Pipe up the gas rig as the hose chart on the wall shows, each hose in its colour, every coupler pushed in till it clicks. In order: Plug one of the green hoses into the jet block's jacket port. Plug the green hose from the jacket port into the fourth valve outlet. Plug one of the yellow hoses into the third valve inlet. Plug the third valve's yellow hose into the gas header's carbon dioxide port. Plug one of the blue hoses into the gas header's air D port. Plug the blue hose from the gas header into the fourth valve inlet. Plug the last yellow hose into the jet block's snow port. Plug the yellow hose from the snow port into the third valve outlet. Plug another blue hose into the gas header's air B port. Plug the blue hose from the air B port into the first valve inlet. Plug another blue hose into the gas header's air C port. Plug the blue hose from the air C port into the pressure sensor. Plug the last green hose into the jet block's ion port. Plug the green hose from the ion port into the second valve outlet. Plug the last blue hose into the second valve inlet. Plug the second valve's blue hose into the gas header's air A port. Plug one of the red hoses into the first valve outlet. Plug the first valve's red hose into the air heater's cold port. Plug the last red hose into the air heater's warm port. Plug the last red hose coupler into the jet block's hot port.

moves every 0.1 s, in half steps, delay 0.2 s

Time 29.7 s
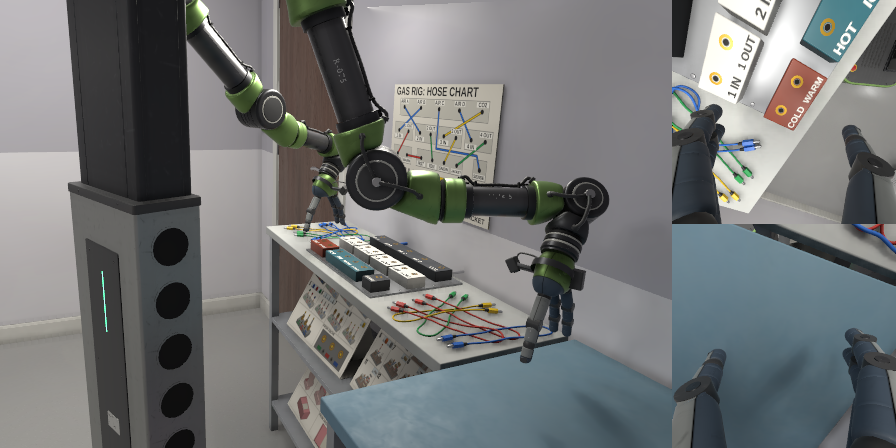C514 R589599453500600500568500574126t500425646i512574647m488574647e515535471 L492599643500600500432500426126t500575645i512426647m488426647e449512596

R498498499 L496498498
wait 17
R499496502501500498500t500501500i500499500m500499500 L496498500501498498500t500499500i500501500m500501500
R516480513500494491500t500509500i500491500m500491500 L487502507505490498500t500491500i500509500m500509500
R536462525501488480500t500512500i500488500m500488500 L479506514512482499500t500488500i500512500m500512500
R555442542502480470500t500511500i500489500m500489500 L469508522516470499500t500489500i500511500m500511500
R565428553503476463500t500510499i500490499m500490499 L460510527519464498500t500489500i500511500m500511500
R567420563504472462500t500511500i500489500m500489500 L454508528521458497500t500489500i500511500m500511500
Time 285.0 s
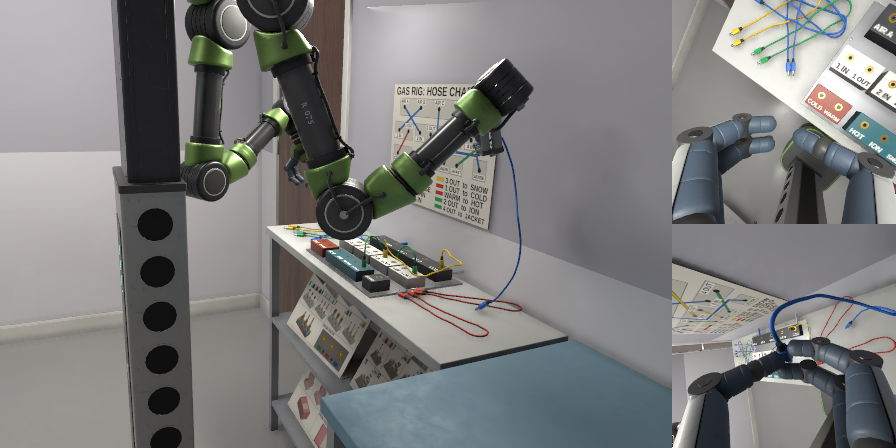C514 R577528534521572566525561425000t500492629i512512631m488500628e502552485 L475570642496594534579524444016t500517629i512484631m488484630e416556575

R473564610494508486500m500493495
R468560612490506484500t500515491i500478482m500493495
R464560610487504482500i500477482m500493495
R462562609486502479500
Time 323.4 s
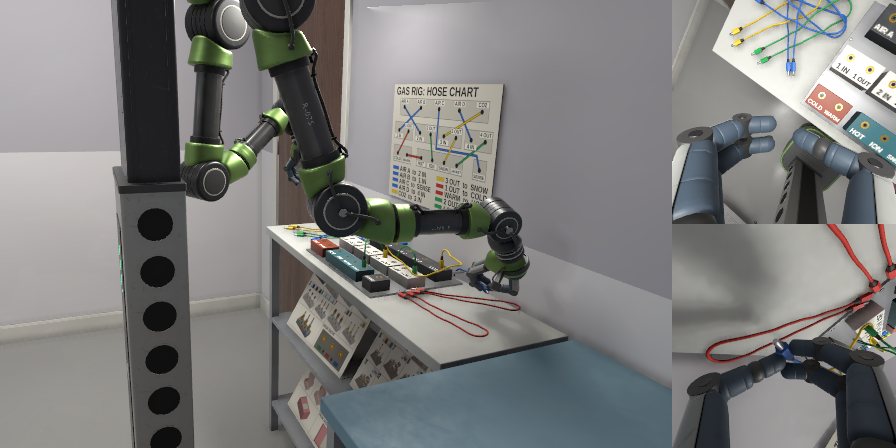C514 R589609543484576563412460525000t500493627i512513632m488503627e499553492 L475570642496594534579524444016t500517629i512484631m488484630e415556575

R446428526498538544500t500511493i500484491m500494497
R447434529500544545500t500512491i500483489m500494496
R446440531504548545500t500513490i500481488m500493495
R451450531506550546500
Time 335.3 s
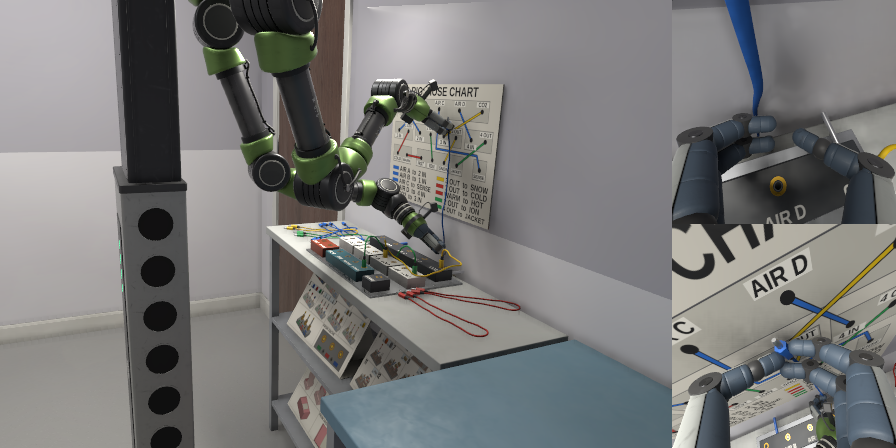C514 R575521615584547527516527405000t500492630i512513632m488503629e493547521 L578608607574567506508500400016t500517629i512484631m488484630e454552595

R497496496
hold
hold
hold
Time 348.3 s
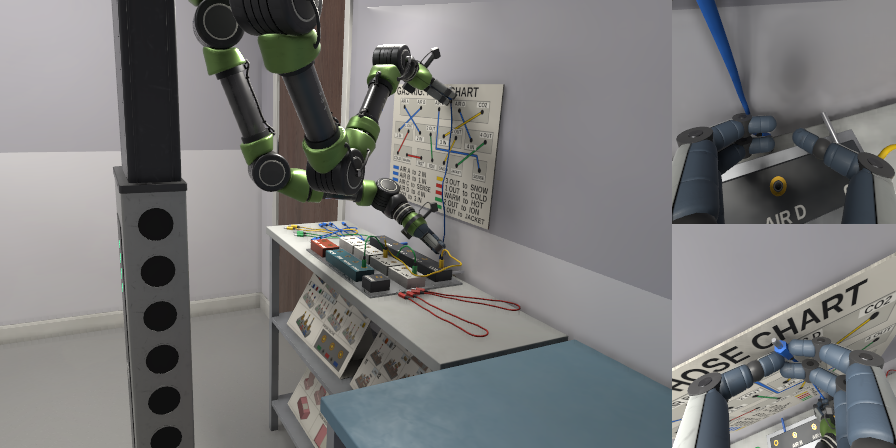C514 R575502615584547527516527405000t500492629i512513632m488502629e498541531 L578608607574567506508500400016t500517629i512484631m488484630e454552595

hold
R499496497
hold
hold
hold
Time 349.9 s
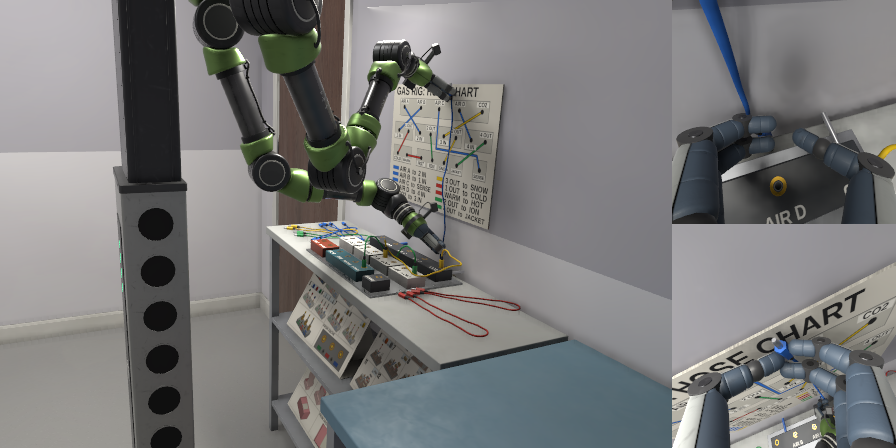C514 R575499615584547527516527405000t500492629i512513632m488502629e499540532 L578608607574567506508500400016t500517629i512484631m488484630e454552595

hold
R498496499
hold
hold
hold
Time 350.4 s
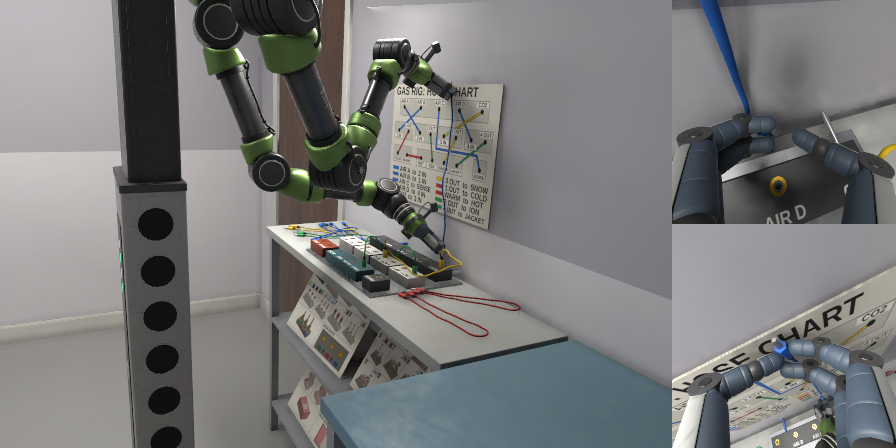C514 R575498615584547527516527405000t500492629i512513632m488502629e500540532 L578608607574567506508500400016t500517629i512484631m488484630e454552595

R497494496
R497490496
hold
hold
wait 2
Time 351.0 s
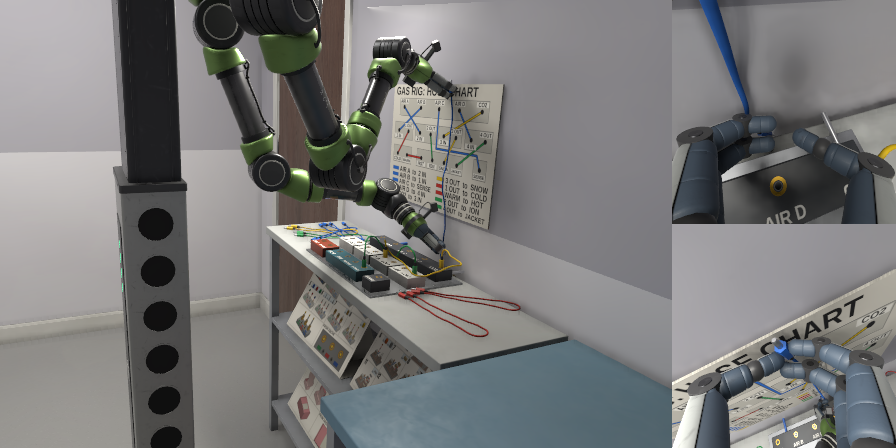C514 R575497615584547527516527405000t500492629i512513632m488502629e500539533 L578608607574567506508500400016t500517629i512484631m488484630e454552595

R499494497 L492498498
R499492497 L484496496
R499488497 L474494494
R496486498 L470492493
R496480498 L468490493
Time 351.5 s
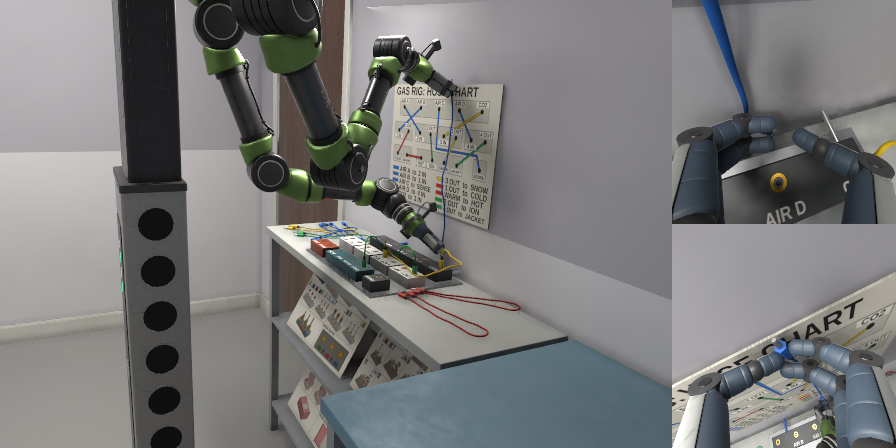C514 R575496615584547527516527405000t500492629i512513632m488502629e500539533 L576607606574567506508500400016t500517629i512484631m488484630e452553595

R496476498 L470490493
R499470497 L471492494
R499466497 L476494494
R499462497 L482496495
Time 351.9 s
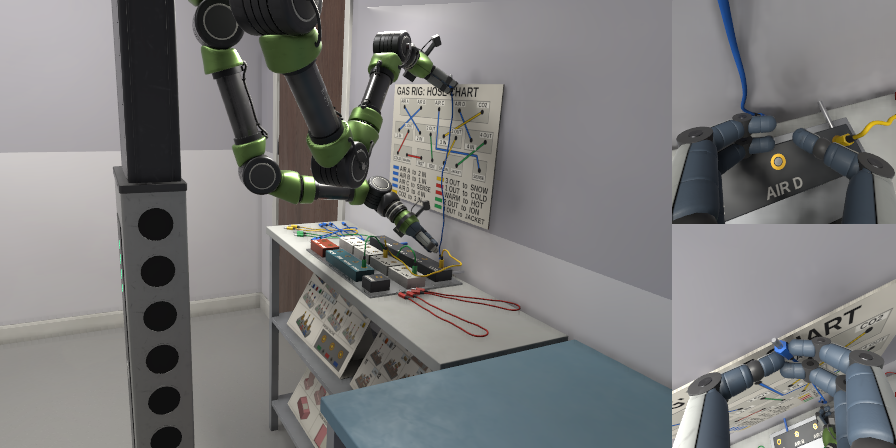C514 R575494615584547527516527405000t500492629i512513632m488502629e501538535 L572606606574567506508500400016t500517629i512484631m488484630e448554594

R497460496
R497456496
R497458496
R499464497
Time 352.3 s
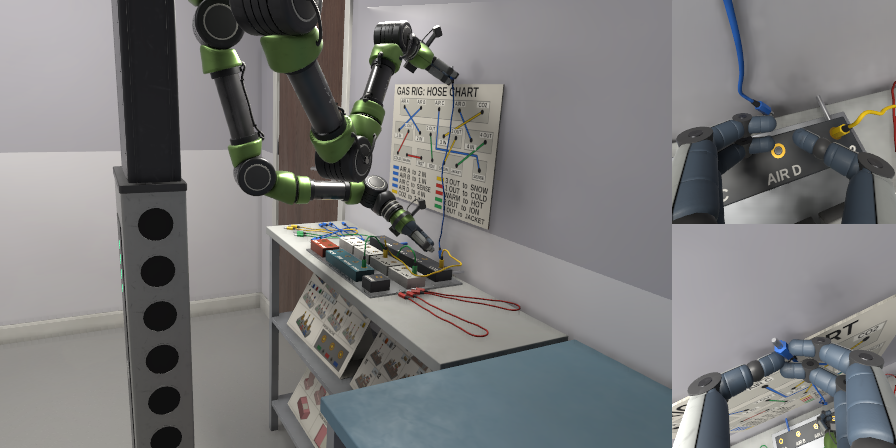C514 R575488615584547527516527405000t500492629i512513632m488502629e503535537 L569606605574567506508500400016t500517629i512484631m488484630e445555593

R499472497
R499482497
hold
hold
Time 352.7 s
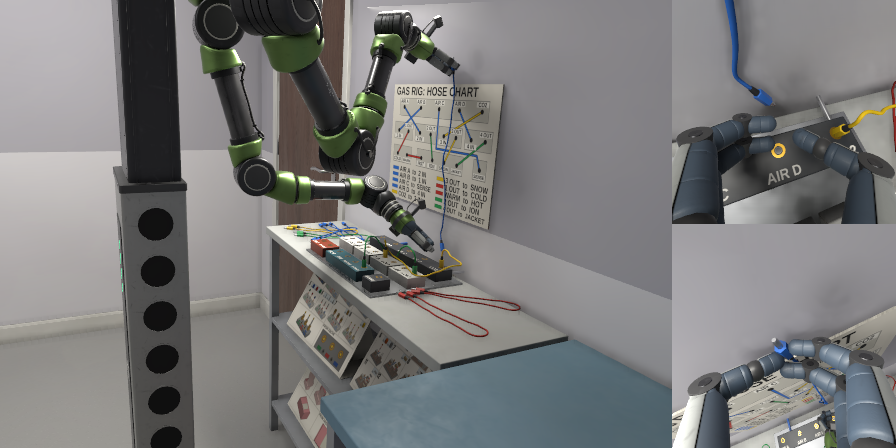C514 R575482615584547527516527405000t500492629i512513632m488502629e505532541 L569606605574567506508500400016t500517629i512484631m488484630e445555593

hold
hold
hold
L499498497
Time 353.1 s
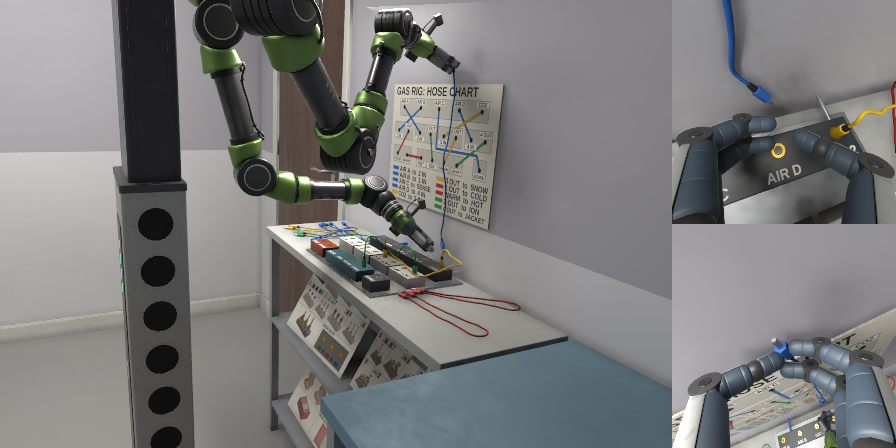C514 R575482615584547527516527405000t500492629i512513632m488502629e505531541 L569606605574567506508500400016t500517629i512484631m488484630e445555593

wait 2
L502498501491494500500t500502500i500498500m500498500
L502496505479486501500
L504496509469480500500t500501500
L503494511464476500500
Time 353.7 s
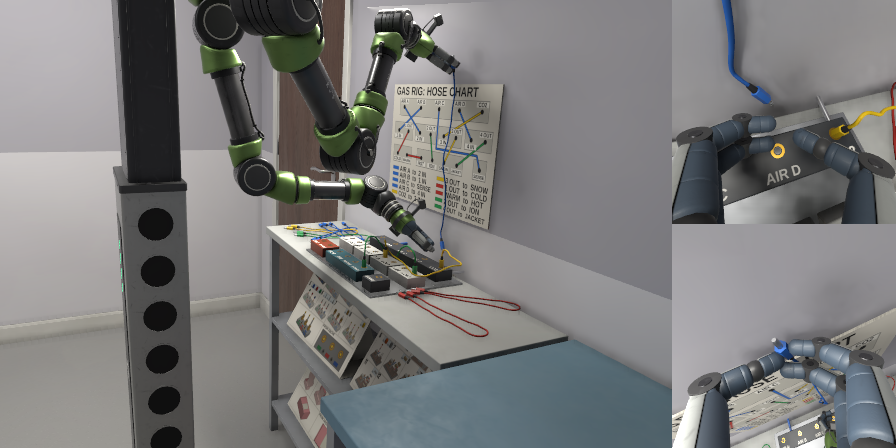C514 R575482615584547527516527405000t500492629i512513632m488502629e505531541 L569606606574567505511496401018t500518629i512483631m488483631e445555593

L505494512462476501500
L505494512462474501500
L506494510460474500500
L506496510460474500500
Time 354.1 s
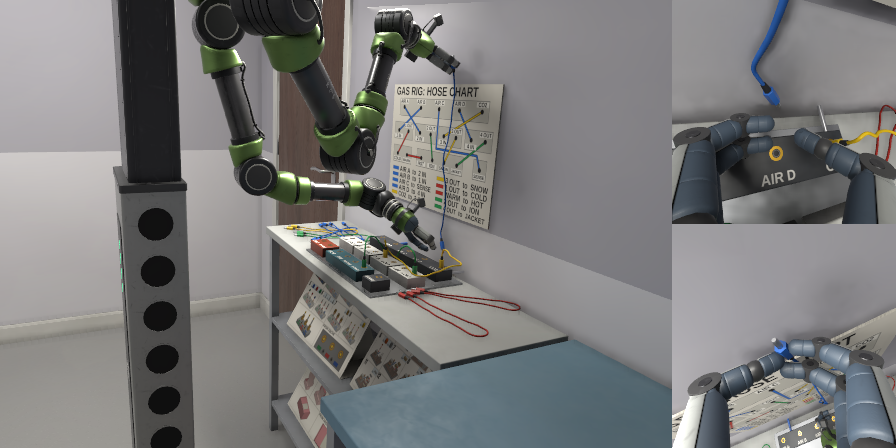C514 R575482615584547527516527405000t500492629i512513632m488502629e505531541 L570605607573568501522478405019t500518629i512482631m488482631e445555594

L507496508460474500500
L507496508462474501500
L508498506462474501500
L508498506462474501500
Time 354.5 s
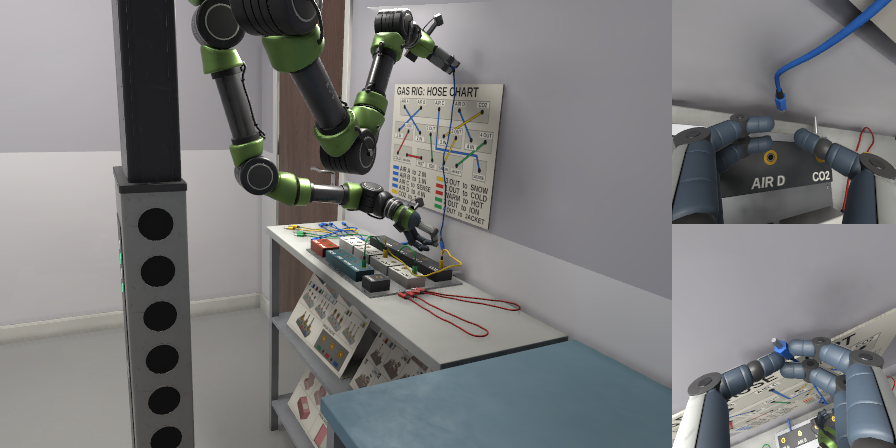C514 R575482615584547527516527405000t500492629i512513632m488502629e505531541 L572605609573568496537455419019t500518629i512482631m488482631e446554594

L509498505460474500500
L509498505462476501500
L508498502466478501500
L506498501473482500500
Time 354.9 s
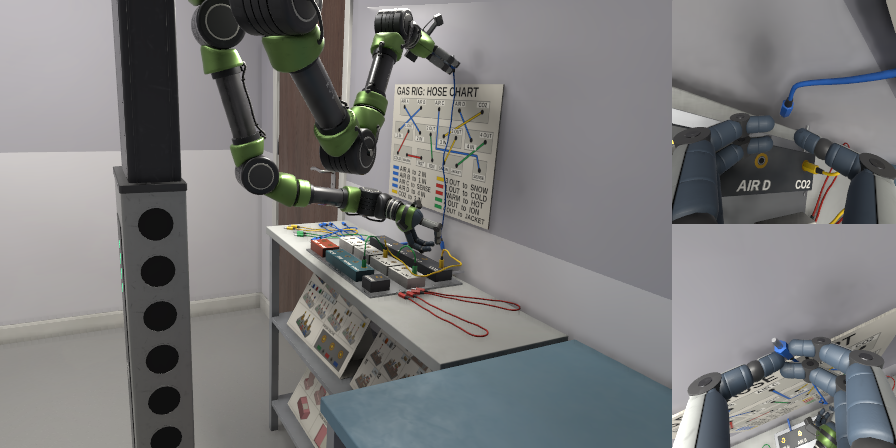C514 R575482615584547527516527405000t500492629i512513632m488502629e505531541 L573605610574567492547441435019t500518629i512482631m488482631e446554595

L503500499482488500500
hold
hold
hold
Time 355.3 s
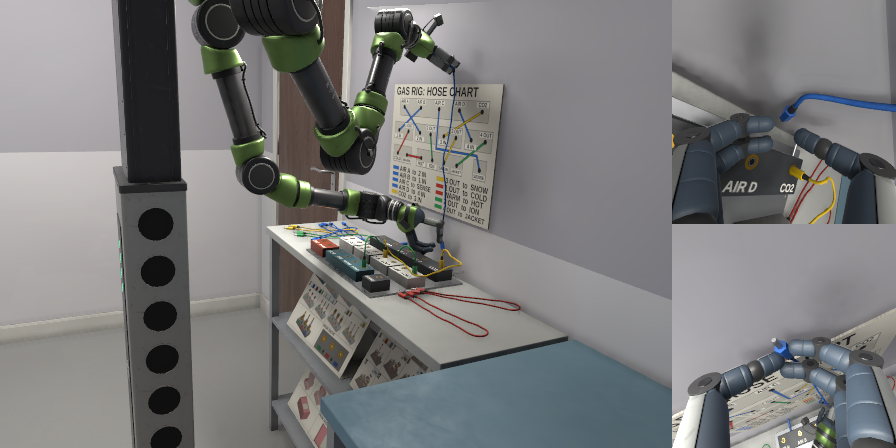C514 R575482615584547527516527405000t500492629i512513632m488502629e505531541 L574605611574566489553432449019t500518629i512482631m488482631e447554595

hold
L508498502497500501500
L515500505496500500500
L522500509493502501500
L522500509493502501500
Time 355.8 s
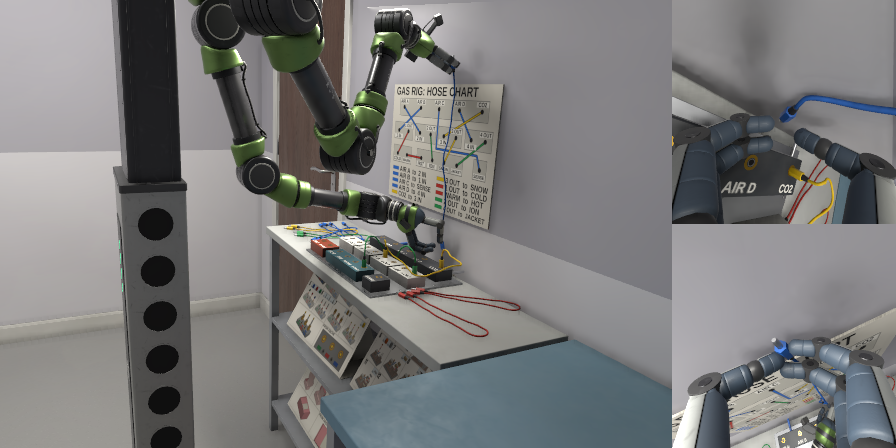C514 R575482615584547527516527405000t500492629i512513632m488502629e505531541 L575605611574566488553431450019t500518629i512482631m488482631e447554595

L517500506
hold
hold
hold
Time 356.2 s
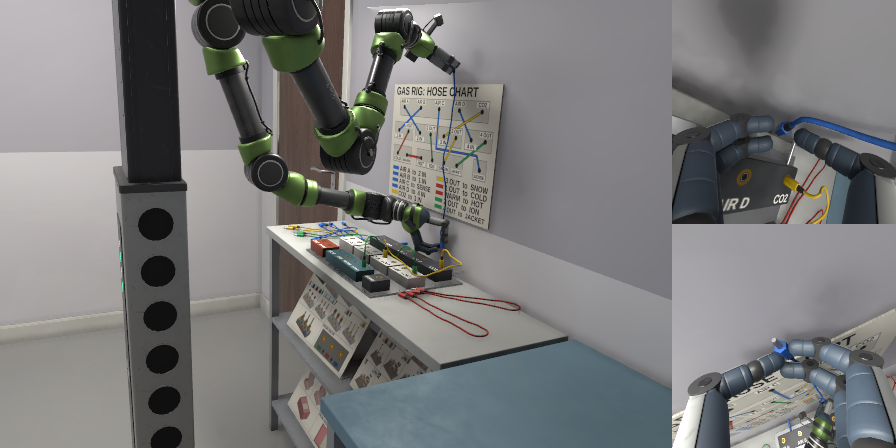C514 R575482615584547527516527405000t500492629i512513632m488502629e505531541 L579605612574566485553430452019t500518629i512482631m488482631e452552597

hold
hold
hold
L498496499t500495500i500505500m500505500
L498496499502500501500
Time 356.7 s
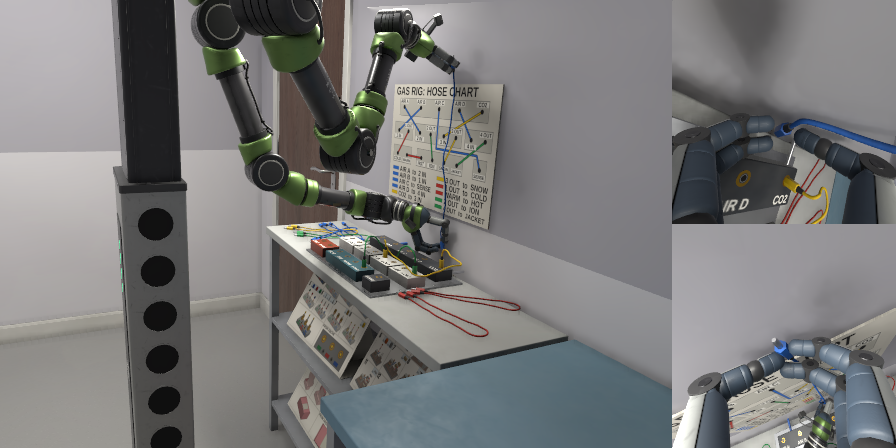C514 R575482615584547527516527405000t500492629i512513632m488502629e505531541 L579605612574566485553430452019t500518629i512482631m488482631e452552598

Lt500495500i500505500m500505500
Lt500495500i500505500m500505500
Lt500495500i500505500m500505500
Lt500501500i500501500m500505500
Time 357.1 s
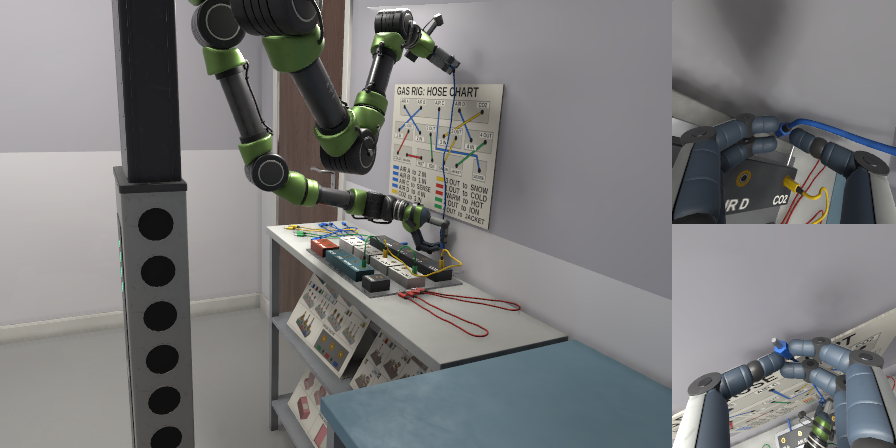C514 R575482615584547527516527405000t500492629i512513632m488502629e505531541 L579605613574566486553430452009t500513629i512487631m488487631e452552597

Lt500501500i500500499m500505500
Lm500505500
Lt500497499i500502499m500500499
Lt500495498i500504499m500500499
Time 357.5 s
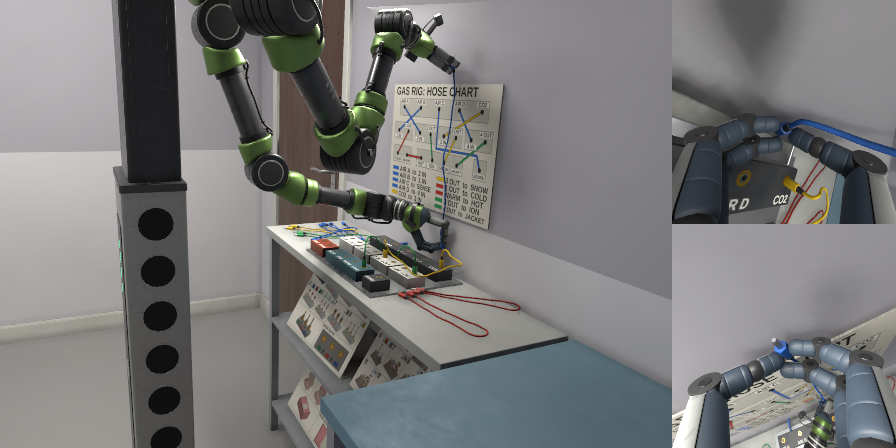C514 R575482615584547527516527405000t500492629i512513632m488502629e505531541 L579605613574566486553430452006t500513630i512488631m488493631e452552597

Lt500496498i500503499
Li500503499
Lt500498499
hold
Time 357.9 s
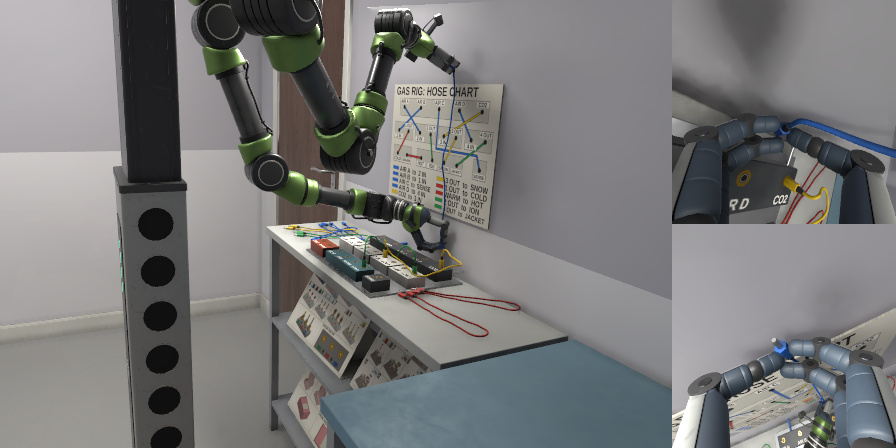C514 R575482615584547527516527405000t500492629i512513632m488502629e505531541 L579605613574566486553430452003t500511629i512488631m488493630e452552597

L495496497i500504498
L488494496
L483492494
L481492493
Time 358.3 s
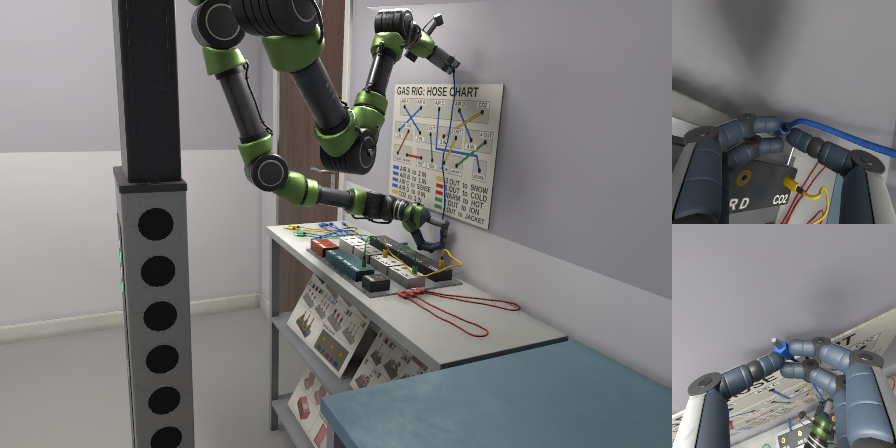C514 R575482615584547527516527405000t500492629i512513632m488502629e505531541 L578605613574566486553430452003t500511629i512488631m488493630e452552597

hold
L491494495
hold
Lt500497499
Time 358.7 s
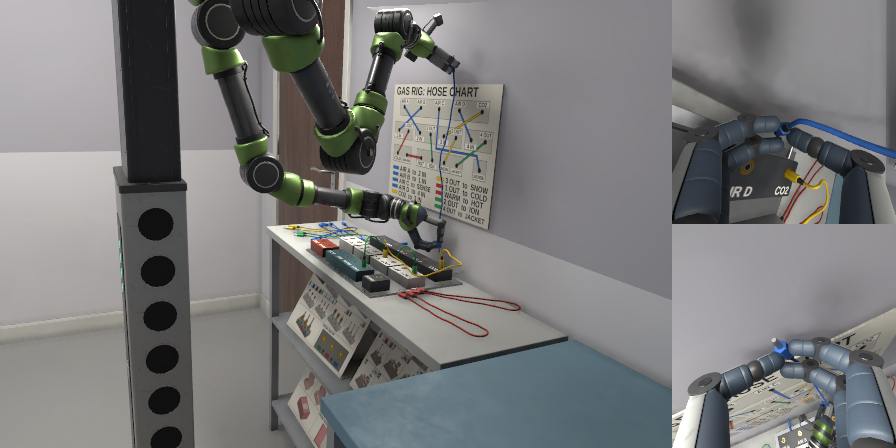C514 R575482615584547527516527405000t500492629i512513632m488502629e505531541 L576604612574566486553430452003t500511629i512488631m488493630e449553596

L499498497
Li500505498
Lm500501499
Lt500497498
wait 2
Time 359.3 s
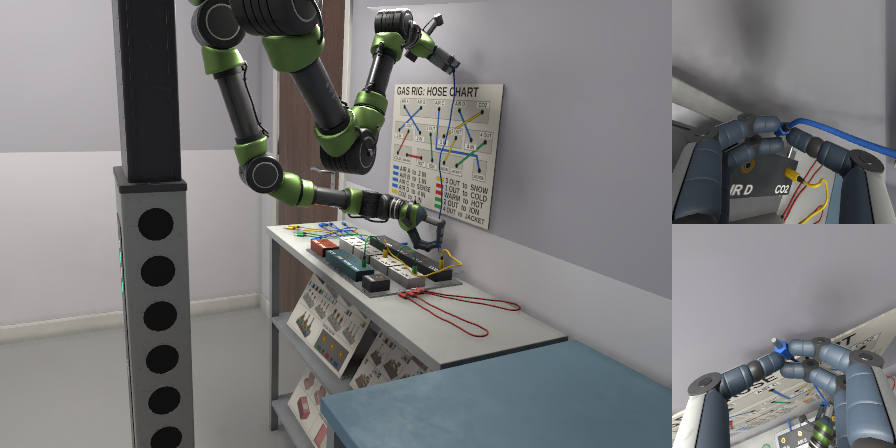C514 R575482615584547527516527405000t500492629i512513632m488502629e505531541 L576604612574566486553430452003t500511629i512488631m488493630e449554596

Lt500493496i500508496m500503499
Lt500488492i500512493m500507496
Lt500485489i500515491m500509494
Lt500487490i500516490
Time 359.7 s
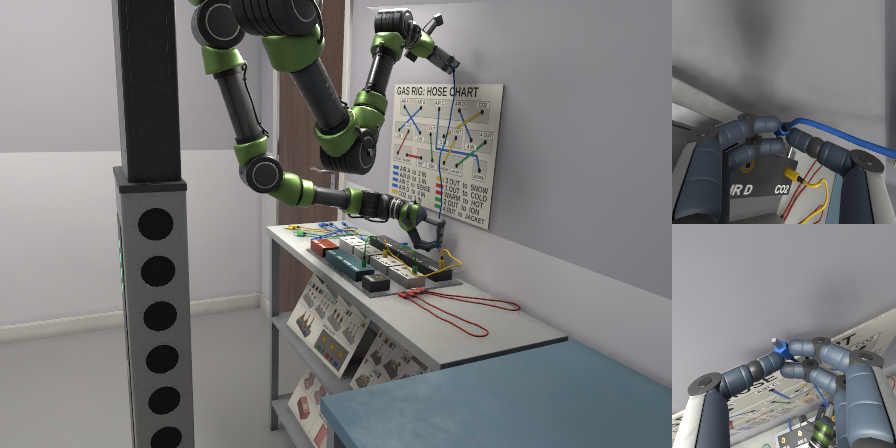C514 R575482615584547527516527405000t500492629i512513632m488502629e505531541 L576604612574566486553430452002t500510629i512488631m488494629e449554596

Lt500487492i500518490m500506497
hold
Li500519489
Li500520488m500506497
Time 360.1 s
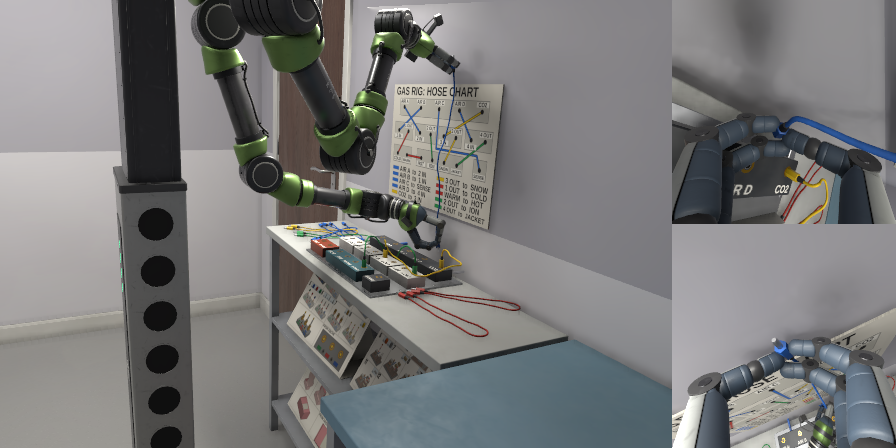C514 R575482615584547527516527405000t500492629i512513632m488502629e505531541 L576604612574566486553430452000t500507626i512487631m488500626e449554596

Lt500487492i500521487m500506496
R497502492 L495496497504504500500
R497512479 L487490495512510499500
R498526465 L477484493521516499500i500522486m500507496
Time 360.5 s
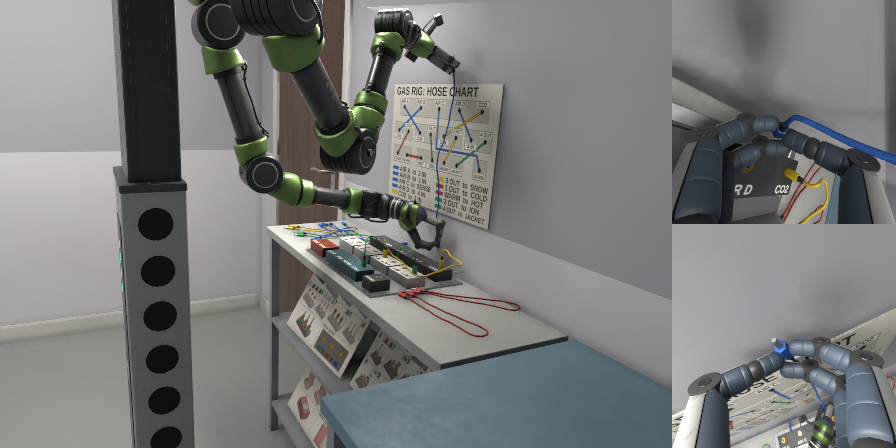C514 R575482615584547527516527405000t500492629i512513632m488502629e505531541 L576604612574566486553430452000t500506627i512487632m488500626e449554596

R497536449 L468482488528522498500
R497542440 L463480485532526498500
R499546436 L461484484536528500500
R499546441 L460484486537530499500t500487492i500522485
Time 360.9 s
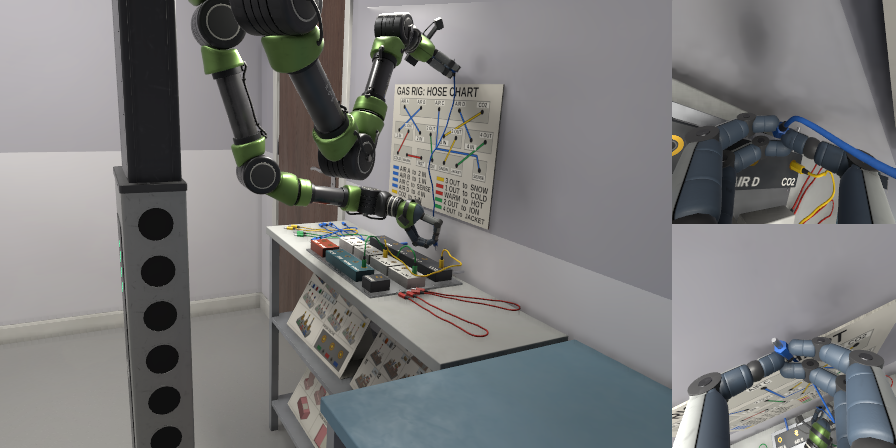C514 R575485611584547527516527405000t500492629i512513632m488502629e504535537 L573602611573567486549435442000t500506627i512487632m488501626e446554595

R499542445 L460490486537530499500
R499532459 L457492487537530499500
R498518474 L457496487536530500500
L455500486536530500500t500487493i500523484
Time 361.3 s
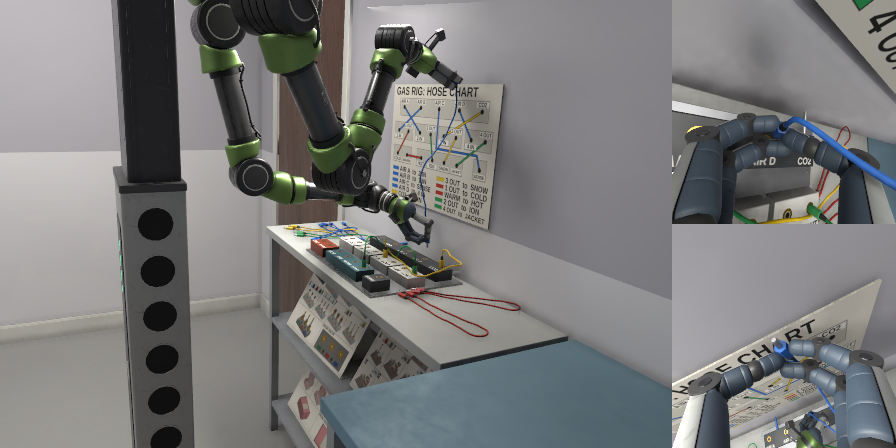C514 R575493601584547527516527405000t500492629i512513632m488502629e501542528 L566600609571569489538449423000t500506627i512487632m488501626e442555594

L456504489536530500500
L459506488534528499500
L464506491528522498500
L475504492521516499500
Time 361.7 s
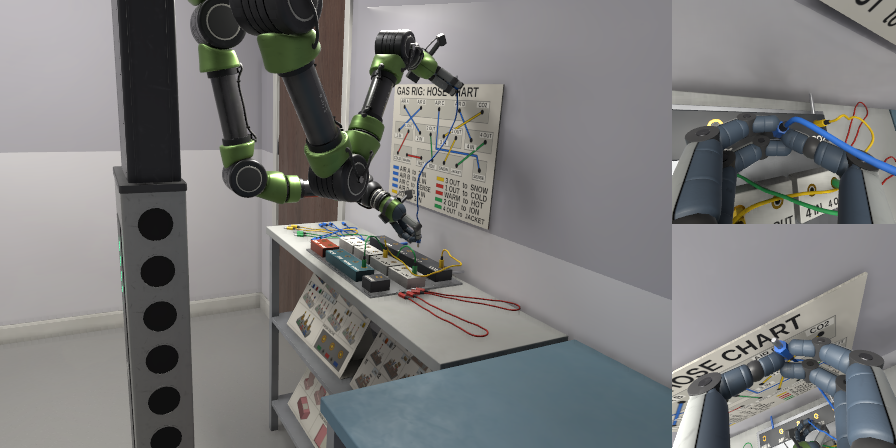C514 R575495598584547527516527405000t500492629i512513632m488502629e500543525 L559600607570571492521468408000t500506627i512487632m488501627e437556592

hold
L493500496
Li500523483
hold
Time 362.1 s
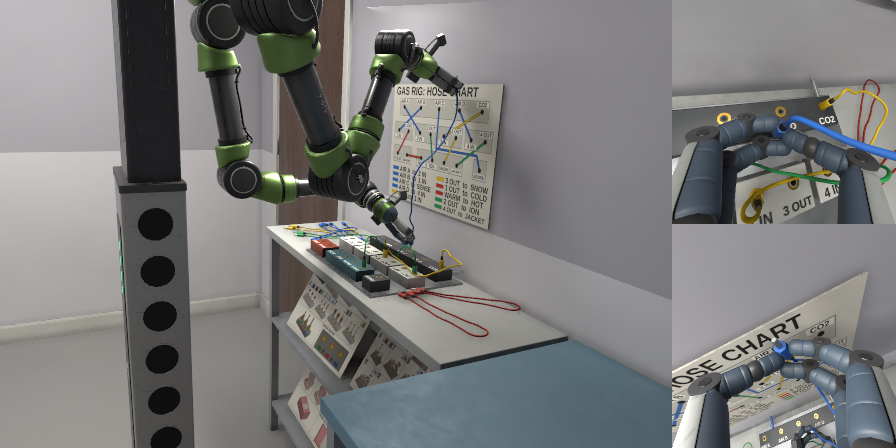C514 R575495598584547527516527405000t500492629i512513632m488502629e500543525 L555601606570572494513479403000t500506627i512487632m488501627e435557591

hold
L517502497
L535506498
L549512496t500488493i500523482
L549518496
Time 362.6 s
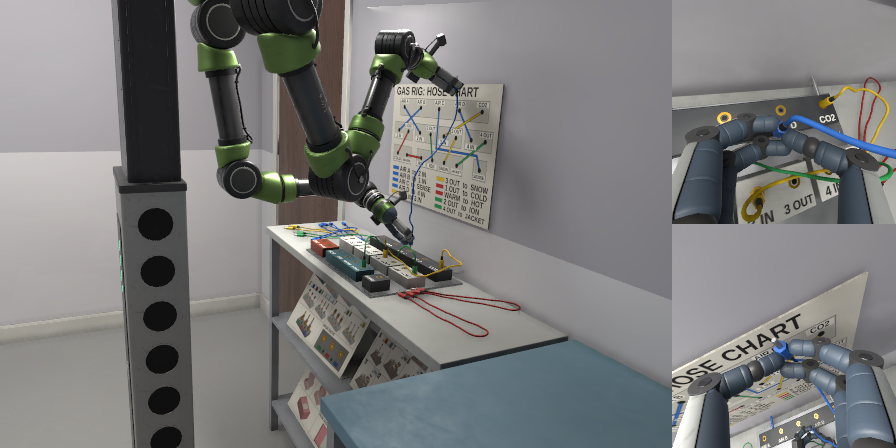C514 R575495598584547527516527405000t500492629i512513632m488502629e500543525 L555601606569572494513479403000t500506627i512487632m488501627e435556591

R499500497 L539522493
L528524494
L514520494
L506516496
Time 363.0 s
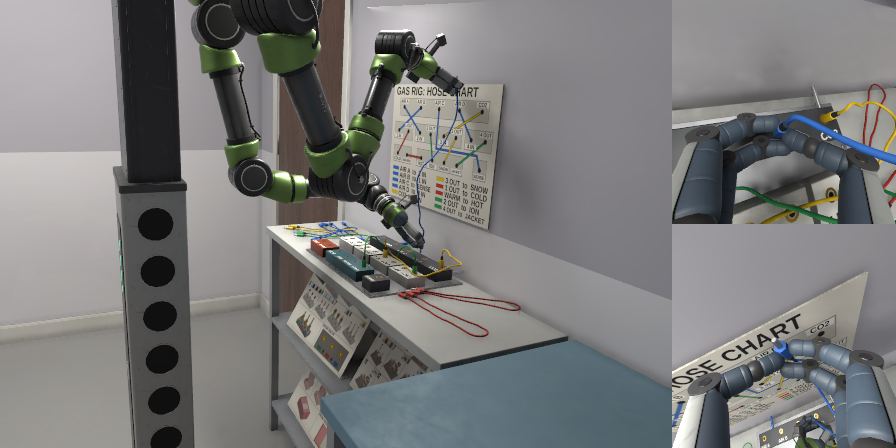C514 R575495598584547527516527405000t500492629i512513632m488502629e500543525 L563604606569572494513479403000t500506627i512487632m488501627e443555593

L502512496
L500512496t500488494i500524481
L499508497
L499506497
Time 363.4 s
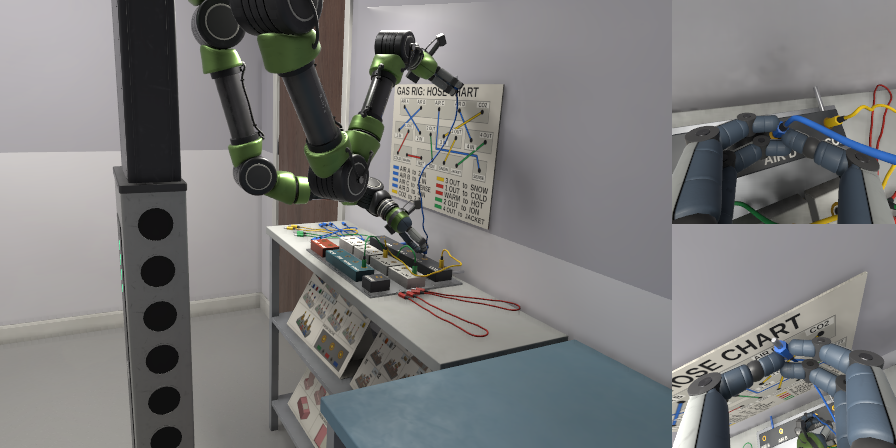C514 R575495598584547527516527405000t500492629i512513632m488502629e500544525 L565608605569572494513479403000t500506627i512487632m488501627e445555594

L496506498
L494506499
L494506499
hold
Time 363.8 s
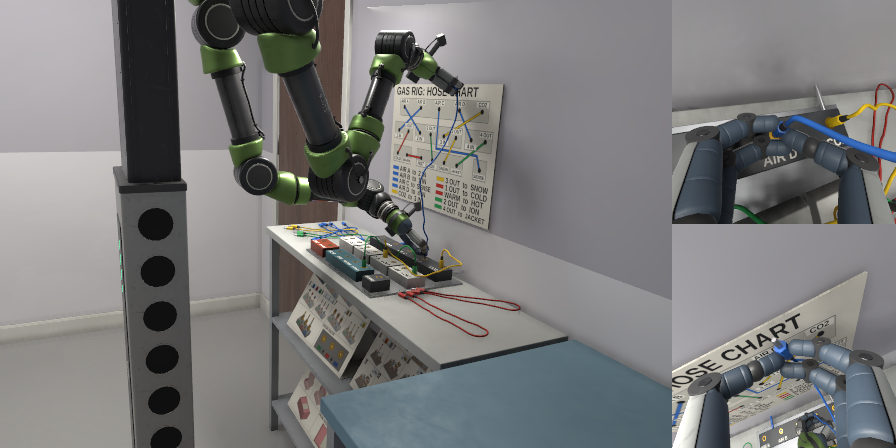C514 R575495598584547527516527405000t500492629i512513632m488502629e500543525 L565608605570572494513479403000t500507628i512487632m488501627e445555594

hold
L495506497t500489495i500524480
L492508498
L490510497
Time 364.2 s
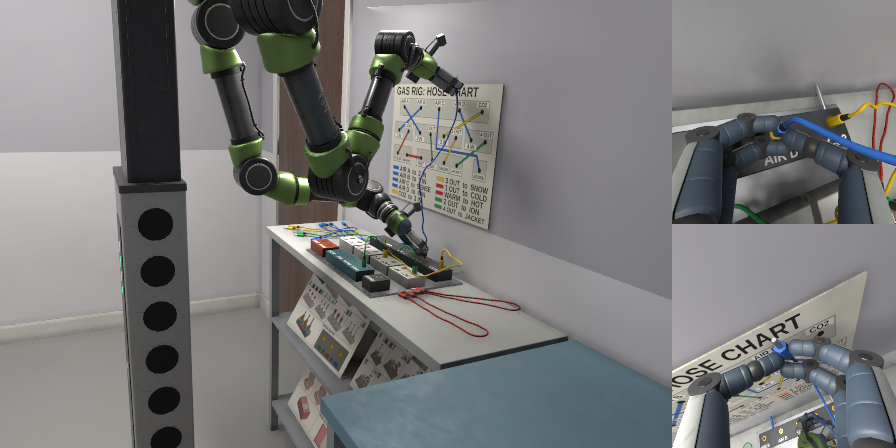C514 R575495598584547527516527405000t500492629i512513632m488502629e500543525 L565609605570571494513479403000t500507628i512487632m488501627e445555594

L487512498
L490512497
L495508497
hold
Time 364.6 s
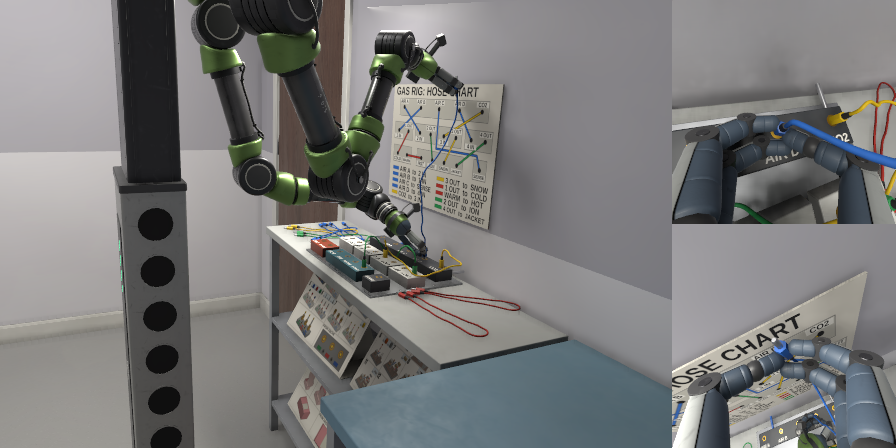C514 R575496598584547527516527405000t500492629i512513632m488502629e500544525 L565609605570571494513479403000t500507628i512487632m488501627e445555594

hold
hold
L496504498t500491496i500519487m500505496
L496500498t500497499i500507496m500502499
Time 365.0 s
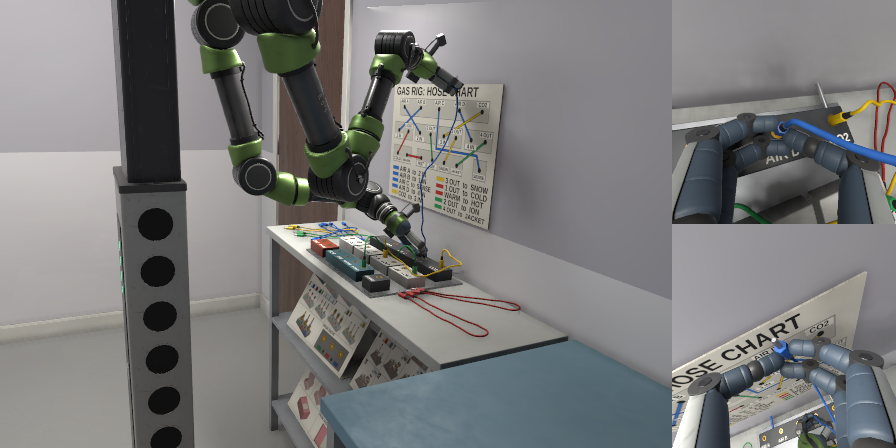C514 R575495598584547527516527405000t500492629i512513632m488502629e500543525 L565609605570571494513479403000t500507628i512487632m488501627e445555594

L498500499t500501500i500499500m500499500
L498498499t500502500i500498500m500498500
L500488500t500503500i500497500m500497500
L500478500t500504500i500496500m500496500
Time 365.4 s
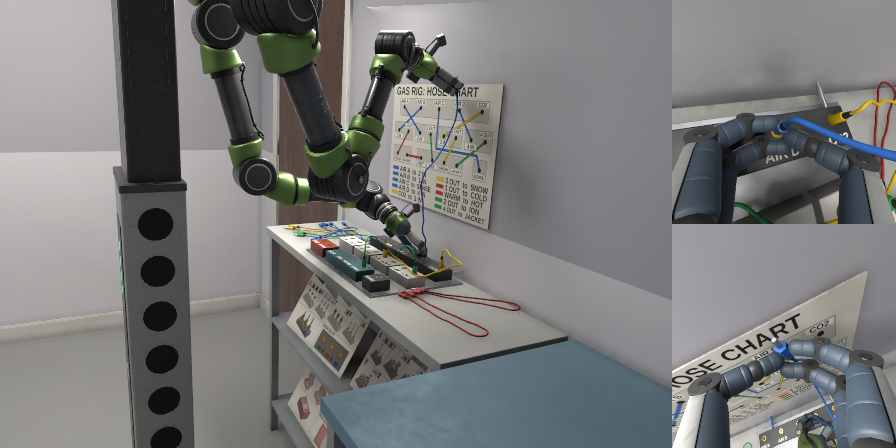C514 R575496598584547527516527405000t500492629i512513632m488502629e500544525 L564609605570572494513479403000t500508629i512486633m488500628e445555594

L500478500t500506500i500495498m500488501
Li500498498m500488502
Li500502498m500490502
Lt500502501
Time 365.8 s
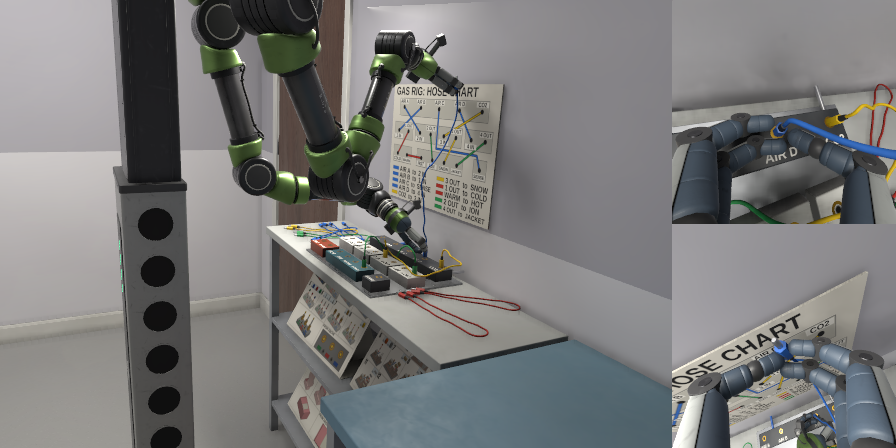C514 R575495598584547527516527405000t500492629i512513632m488502629e500543525 L565607605569572494513479403009t500513629i512482632m488493628e445555594

Li500503500m500497501
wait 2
L500498500t500495500i500505500m500504501
L502496501i500505500
Lt500495500i500505500m500505500
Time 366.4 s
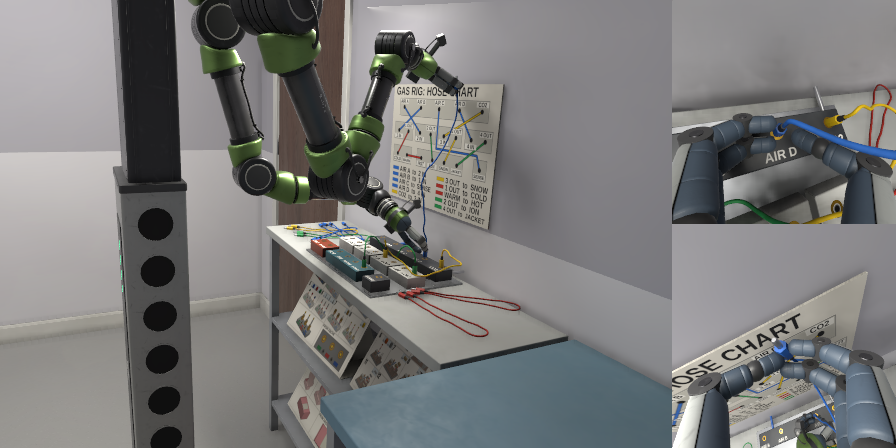C514 R575495598584547527516527405000t500492629i512513632m488502629e500543525 L565607605569572494513479403014t500516630i512485631m488485630e445555594

Lt500495500i500505500m500505500
Lt500495500i500505500m500505500
L498500499t500495500i500505500m500505500
L499504497t500498498i500502498m500502498
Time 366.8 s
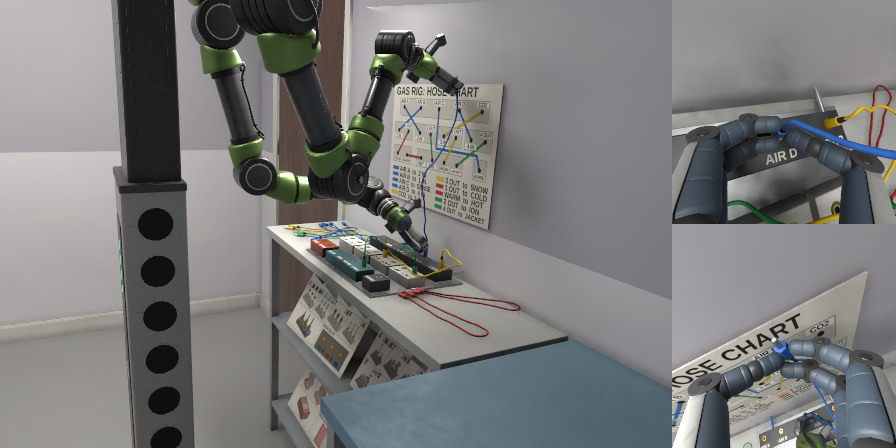C514 R575495598584547527516527405000t500492629i512513632m488502629e500543525 L565606606569572494513479403002t500510630i512490631m488491631e445555594

L499508497t500490493i500508495m500507496
L498512499t500485489i500513492m500510493
L498516499t500483487i500515491m500512493
L499518502t500482486i500517490m500510494
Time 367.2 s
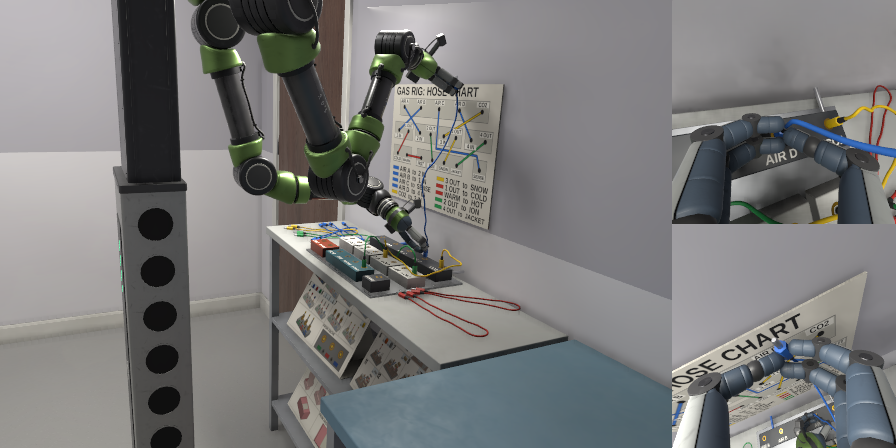C514 R575495598584547527516527405000t500492629i512513632m488502629e500543525 L565607606570572494513479403000t500507629i512491631m488496629e445555594

L498520504t500482486
L495520504
L493520505
hold
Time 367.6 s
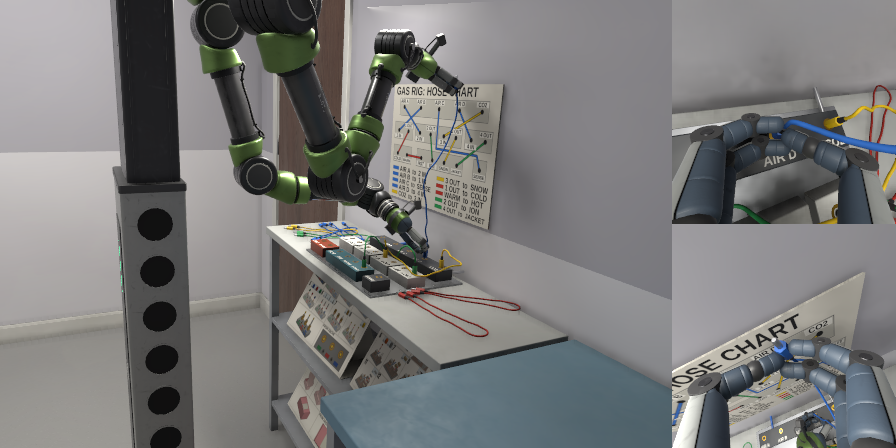C514 R575495598584547527516527405000t500492629i512513632m488502629e500543525 L565607605570571493512479403000t500506627i512491630m488501627e446554594

L495518504
L500512504
hold
hold
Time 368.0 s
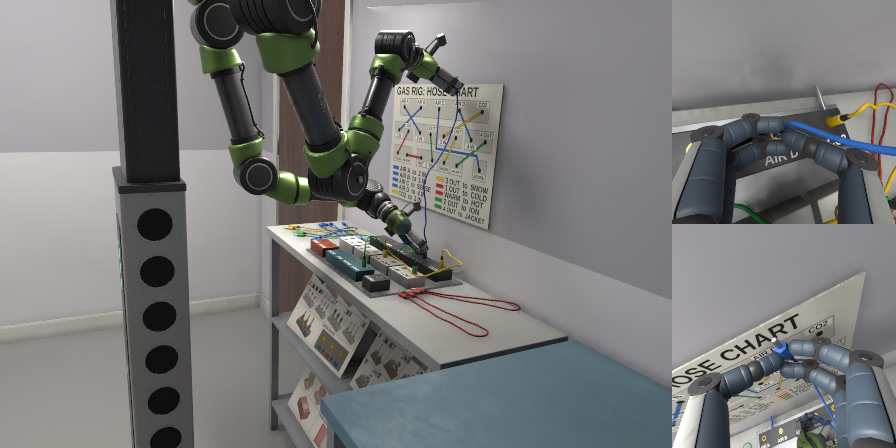C514 R575495598584547527516527405000t500492629i512513632m488502629e500543525 L565608605570571493512479403000t500506627i512491630m488501627e446554595

hold
hold
L499502502
L498494499t500488491i500512493m500502497
L496492498t500499497i500502497m500492501
